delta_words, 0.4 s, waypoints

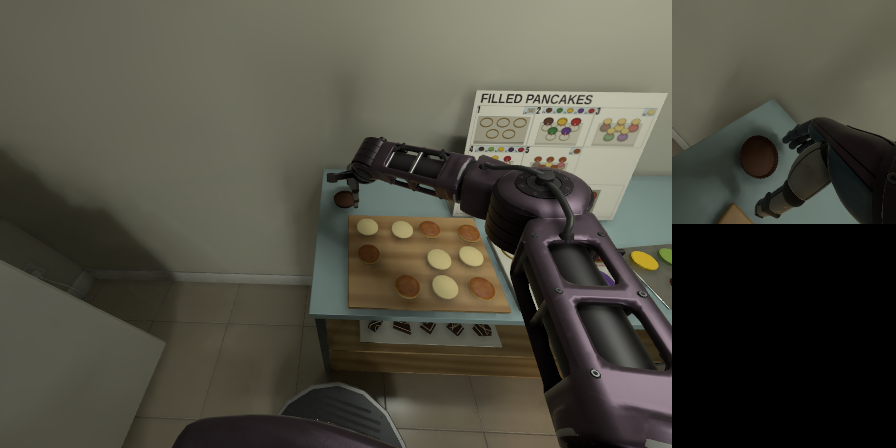R 45 464 486, 0 100 0, -11 0 99, 74, tips 12 -4 104, 18 83 105, 3 83 105, -11 83 102, -23 83 89. Base. Camera 512, 0 78 63, 100 0 0

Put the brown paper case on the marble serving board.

R left 24 down 16 away 13 tipaway 0 close 1t500500500i500501500m500500500r500500500l500500500 B500500500
